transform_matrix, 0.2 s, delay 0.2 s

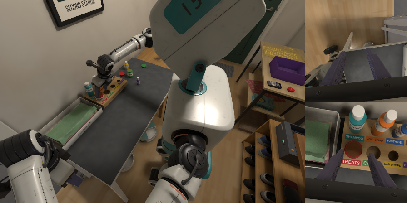R 569 -136 103, 37 -8 -93, -22 -97 0, 62. L 413 343 179, 0 0 -100, 97 -23 0, 52. Base. Camera 137 394 728, 12 -65 -75, -97 -24 5
right matrix: 0.902 -0.224 0.369 0.569 -0.207 -0.975 -0.084 -0.136 0.378 0.000 -0.926 0.103; gripper: 0.062
left matrix: 0.229 0.973 0.004 0.413 0.973 -0.229 -0.004 0.343 -0.003 0.005 -1.000 0.179; gripper: 0.052
base: 0.000 0.000 0.000

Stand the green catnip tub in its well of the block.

right matrix: 0.907 -0.200 0.370 0.537 -0.185 -0.980 -0.075 -0.186 0.377 -0.001 -0.926 0.114
left matrix: 0.229 0.973 0.004 0.413 0.973 -0.229 -0.003 0.342 -0.002 0.005 -1.000 0.179
